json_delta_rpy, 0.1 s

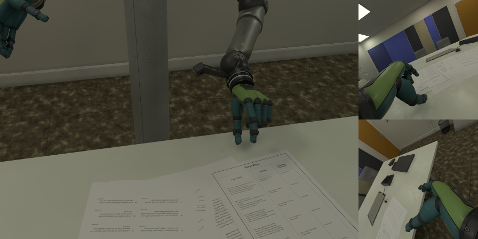R 501 -170 990, 66 68 -33, 54 -73 -42, 96, tips 15 -12 123, 21 106 124, 4 106 125, -13 107 122, -28 104 102. L 570 347 799, 68 5 -73, -66 -38 -65, 38, tips 15 -10 124, 15 -83 125, 6 -43 74, -10 -40 65, -21 -39 59. Camera 1224 287 1315, -80 -11 -59, -14 99 0

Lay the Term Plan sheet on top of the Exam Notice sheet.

{"left": {"position": {"x": -16.3, "y": -0.6, "z": 12.3}}}
